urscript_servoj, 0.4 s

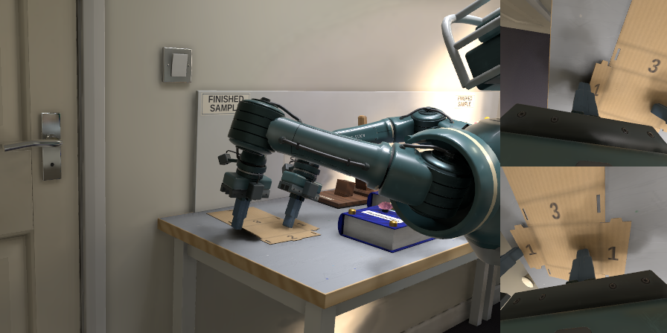R joints 98 6 -108 68 -64 60 -126, 527 74 15, 1 36 -93, 0 -93 -36, 0. L joints 108 38 -115 89 93 -76 45, 546 227 32, 16 11 -98, -6 -99 -12, 0. Torso joints 251. Base. Camera -401 1024 404, 74 -65 -19, -65 -76 5
servoj([1.7185, 0.1065, -1.8820, 1.1844, -1.1088, 1.0428, -2.1935]) # right
rq_move(255) # right
servoj([1.8797, 0.6554, -2.0001, 1.5447, 1.6295, -1.3178, 0.7818]) # left
rq_move(255) # left
set_torso([0.251])
set_base([0.000, 0.000, 0.0000])

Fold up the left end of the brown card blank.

servoj([1.6971, 0.1022, -1.8929, 1.1822, -1.1110, 1.0381, -2.1976]) # right
rq_move(254) # right
servoj([1.8071, 0.6634, -1.8831, 1.3773, 1.8749, -1.3691, 0.5534]) # left
rq_move(254) # left
set_torso([0.250])
set_base([0.000, 0.000, -0.0002])
